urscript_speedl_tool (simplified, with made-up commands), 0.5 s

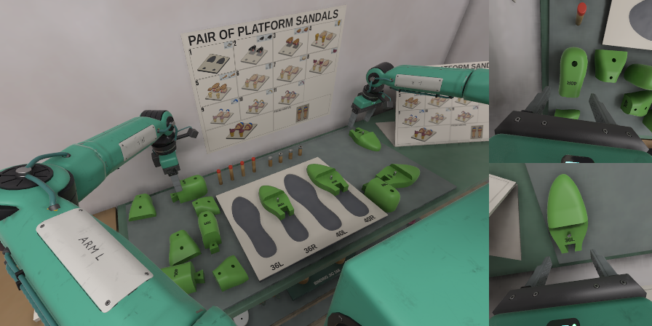R 435 538 900, -8 98 18, -91 0 -42, 78. L -265 520 585, 0 100 0, 35 0 -94, 78. Base. Camera 614, -5 62 78, 100 8 0

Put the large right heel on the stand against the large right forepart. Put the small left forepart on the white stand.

right: speedl(in_tool([0.000, 0.000, 0.014, 0.00, 0.00, 0.00]), a=5)
right: rq_move(74)
left: speedl(in_tool([-0.001, -0.001, 0.008, 0.00, 0.00, -0.02]), a=5)
left: rq_move(75)
set_base([0.000, 0.000, 0.000])
